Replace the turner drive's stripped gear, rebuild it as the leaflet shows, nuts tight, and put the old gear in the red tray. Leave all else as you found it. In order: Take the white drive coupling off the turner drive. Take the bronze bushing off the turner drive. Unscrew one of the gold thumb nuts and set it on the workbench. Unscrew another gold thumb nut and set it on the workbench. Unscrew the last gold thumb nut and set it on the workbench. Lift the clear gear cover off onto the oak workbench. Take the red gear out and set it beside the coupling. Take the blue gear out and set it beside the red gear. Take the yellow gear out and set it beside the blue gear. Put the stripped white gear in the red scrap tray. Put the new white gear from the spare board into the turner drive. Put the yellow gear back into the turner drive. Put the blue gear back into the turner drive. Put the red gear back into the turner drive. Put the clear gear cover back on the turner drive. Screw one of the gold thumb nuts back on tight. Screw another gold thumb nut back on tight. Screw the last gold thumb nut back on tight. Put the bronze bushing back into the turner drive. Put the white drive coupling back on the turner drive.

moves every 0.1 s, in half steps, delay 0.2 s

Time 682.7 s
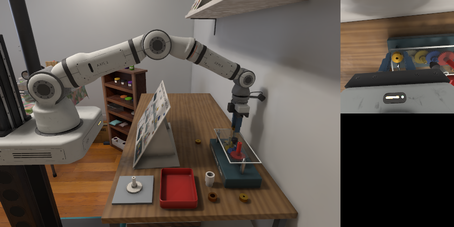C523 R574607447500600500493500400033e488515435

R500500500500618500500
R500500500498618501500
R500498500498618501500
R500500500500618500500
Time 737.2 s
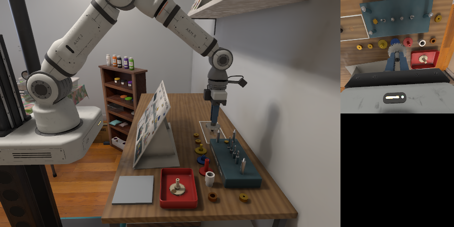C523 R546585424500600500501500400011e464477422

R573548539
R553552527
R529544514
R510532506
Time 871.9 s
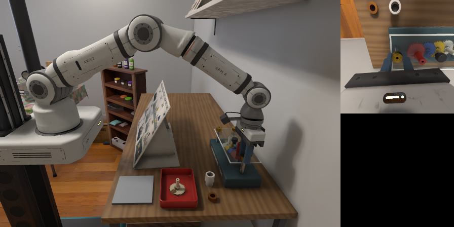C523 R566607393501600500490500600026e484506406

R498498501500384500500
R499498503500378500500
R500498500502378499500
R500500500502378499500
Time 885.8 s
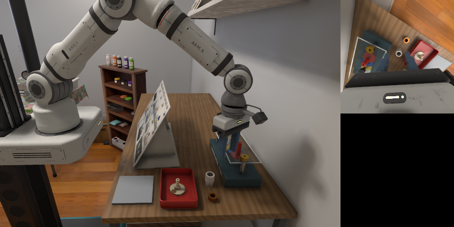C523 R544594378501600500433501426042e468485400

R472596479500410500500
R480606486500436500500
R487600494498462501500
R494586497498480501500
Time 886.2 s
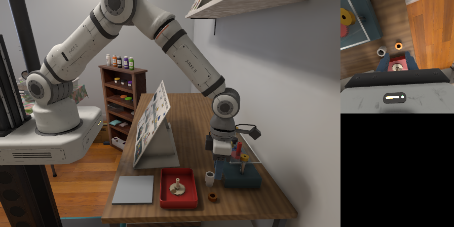C523 R538610374500600501488501401042e470489397

R496560498
R497538499
R500516500
hold
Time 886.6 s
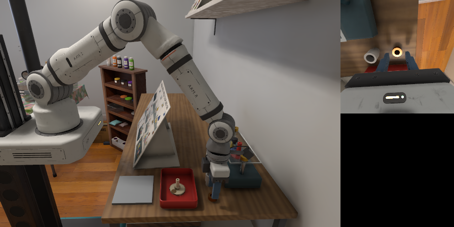C523 R537627373500600500501500400042e477500394

R500500500
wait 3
R500510500
R500520500
R500524500
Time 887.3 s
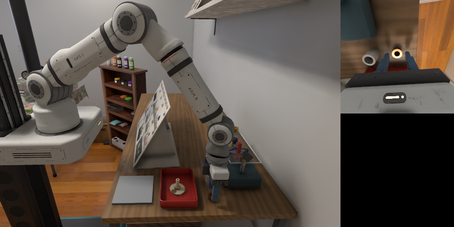C523 R537628373500600500501500400042e477500394

R500518500
hold
R500502500
hold
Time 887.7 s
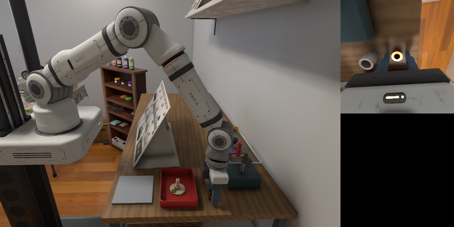C523 R537632373500600500501500400042e479503393

hold
R500500500500498500460
R500500500500498500460
R500500500500500500460
R500498500500500500460
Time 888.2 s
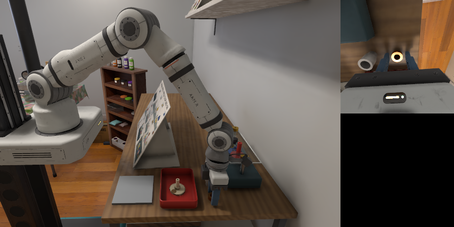C523 R537632373500600500502500400042e479503393

hold
hold
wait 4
R500480500
R501456502
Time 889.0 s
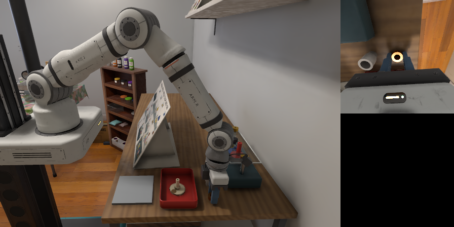C523 R537632373500600500502500400029e479503393

R503426505
R507406512
R516396521
R524398530
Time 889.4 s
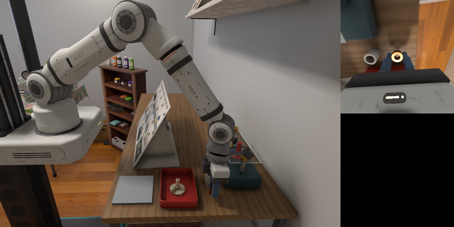C523 R537624374500600500502500400029e476498394

R536406542
R547418554
R557438567
R564456576
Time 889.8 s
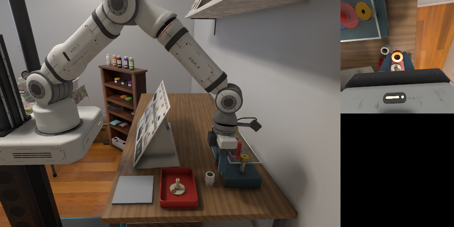C523 R543601381500600500502500400029e470487402

R567476581
R568488578
R558500568
R547506554
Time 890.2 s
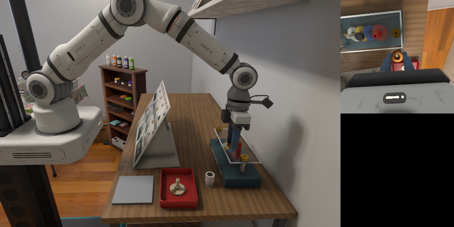C523 R557593397499600499502500400029e476492411

R528512532
R513514515
R502510503
hold
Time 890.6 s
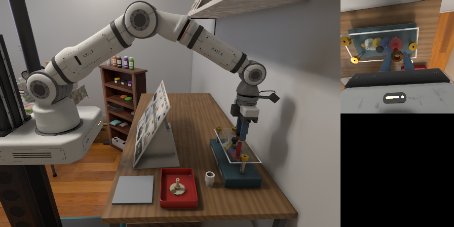C523 R565594407499600500502500400029e480498414

hold
hold
R500508500
R500516500
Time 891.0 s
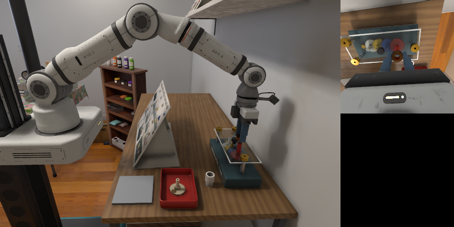C523 R566595407500600500502500400029e480499414

R500516500
R500510500
R500504500
hold
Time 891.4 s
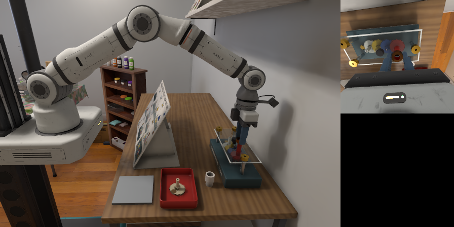C523 R566598407500600500502500400029e481500414

R500500500
hold
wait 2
R500510500
R500522500
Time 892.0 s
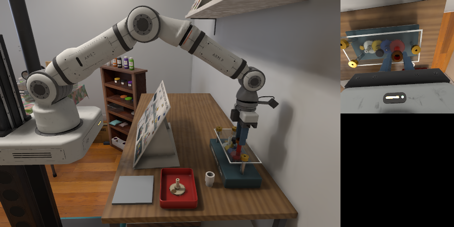C523 R566598407500600500502500400029e481500414

R500534500
R500536500
R497530499
R497520499
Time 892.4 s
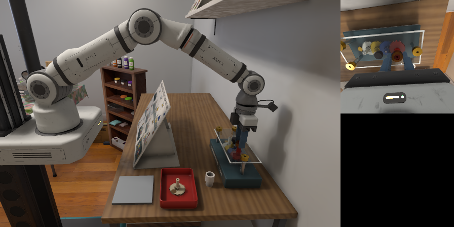C523 R566604407500600500502500400029e483503414

R500508500
hold
hold
hold
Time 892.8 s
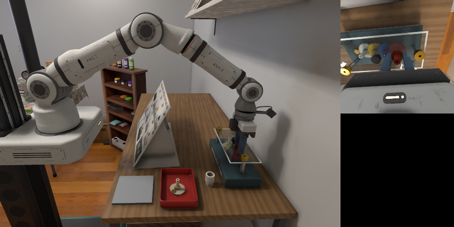C523 R566608407500600500502500400029e484505414

R500500500500500500515
hold
hold
hold
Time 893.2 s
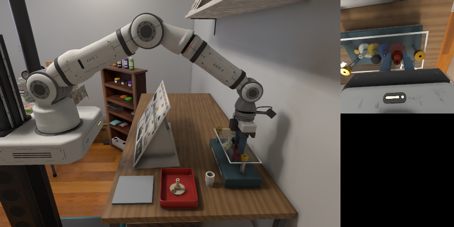C523 R566608407500600500502500400035e484505414

hold
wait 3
R497482499
R495462499
R484438496502494499500
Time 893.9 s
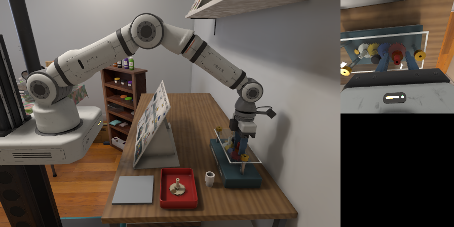C523 R566608407500600500502500400044e484505414

R468428493500490500500
R448434486500486500500
R430456478500486500500
R422486464500496500500
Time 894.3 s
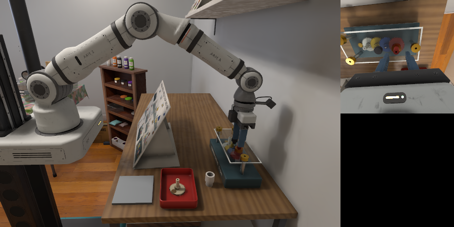C523 R561595406500600500506500400044e476492414

R425514453500508500500
R434544450501512502500
R445568456501512502500
R459584466498508501500
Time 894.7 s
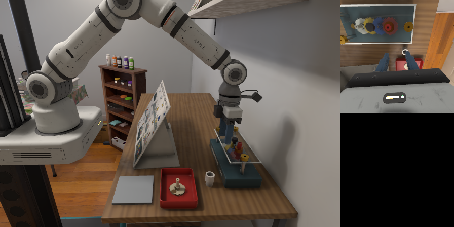C523 R548593400501600500508500400044e469484411

R473588474498506501500
R485582486
R493568492
R496546498
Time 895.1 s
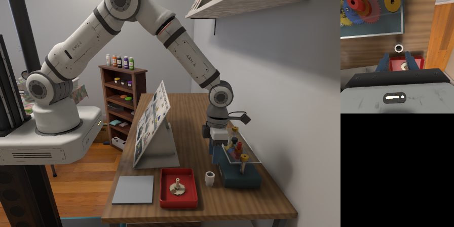C523 R538611391500600500502500400044e473489405

R499528498
R500514500
hold
hold
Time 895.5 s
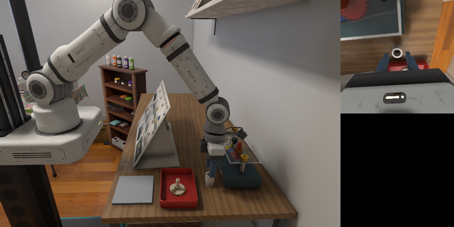C523 R537620391500600500502500400044e475493404

hold
R500508500
R500520500
R500530500
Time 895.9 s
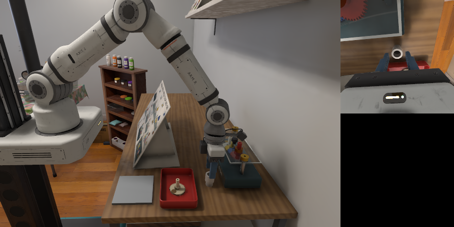C523 R538621391500600500502500400044e475493404

R500534500
R500526500
R500516500
R498508501
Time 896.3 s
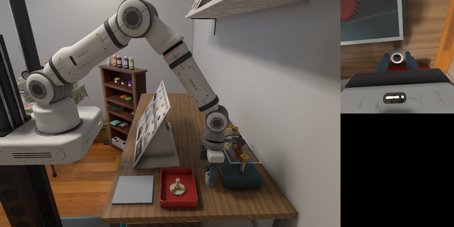C523 R538627391500600500502500400044e478497404

hold
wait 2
R500498500500500500460
R500500500500500500460
R500500500500500500460
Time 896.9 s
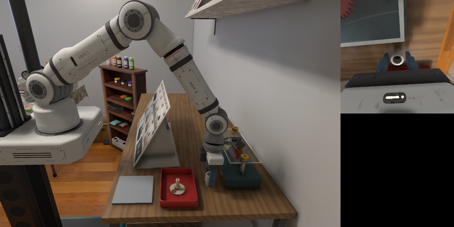C523 R538628391500600500502500400044e479498404

R500500500500500500460
hold
hold
hold
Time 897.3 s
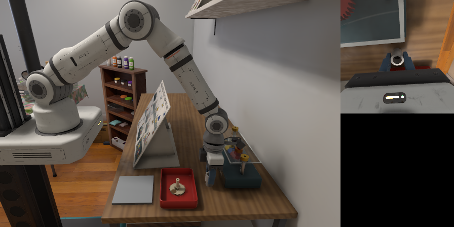C523 R538628391500600500502500400031e479498404

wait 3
R500478500
R500454500
R504422502
R510400506
R521390513
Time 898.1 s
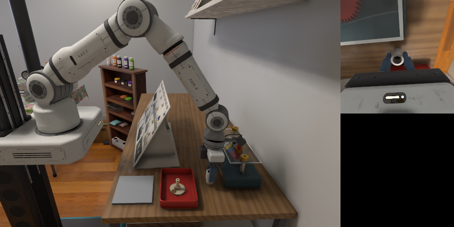C523 R538624391500600500502500400031e477495404

R532392519
R548404528
R565418537
R580446546
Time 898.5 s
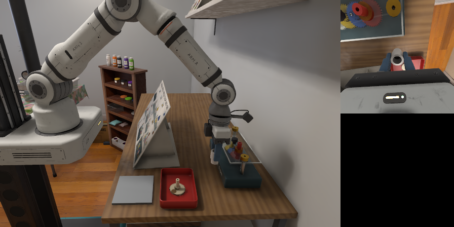C523 R543600394500600500502500400031e470484408

R586470550
R576490544
R558500533
R533508518
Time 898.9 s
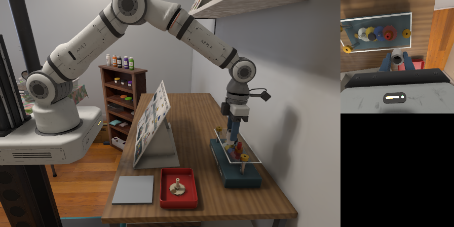C523 R559589404499600500501500400031e476492413

R514510508
R504506502
hold
hold
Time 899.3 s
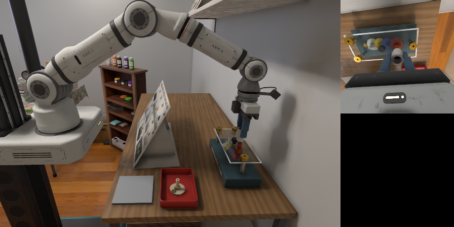C523 R566591407500600500501500400031e479497414

R500510500
R500518500
R500518500
R500512500
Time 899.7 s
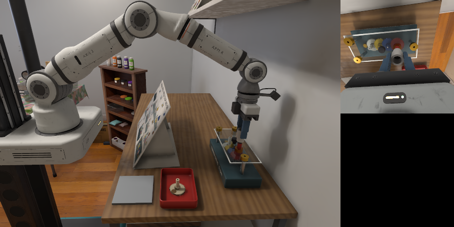C523 R566593407500600500501500400031e480498414

hold
hold
hold
R500504500
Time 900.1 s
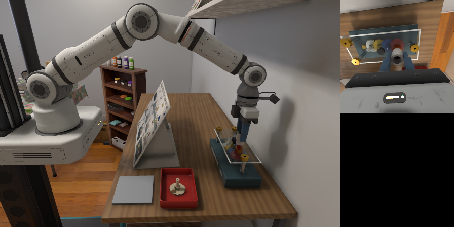C523 R566595407500600500501500400031e480499414

R500512500
R500516500
R499520498
R499526498
R500524500
